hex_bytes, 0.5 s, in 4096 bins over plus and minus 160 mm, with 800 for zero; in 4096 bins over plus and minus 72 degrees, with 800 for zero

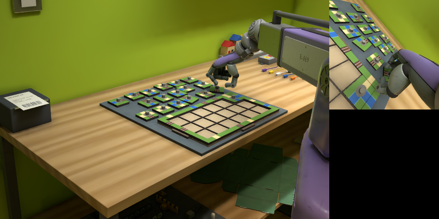R 214 476 1309, 2 100 -2, -87 2 50, 9, tips 17 28 104, 18 68 105, 7 36 85, -9 31 77, -18 32 69. Camera 517, 2 40 92, 100 -4 0

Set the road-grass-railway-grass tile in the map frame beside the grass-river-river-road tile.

599DF78337E77FFA5EE72800800800800800800800800800800800800800800800
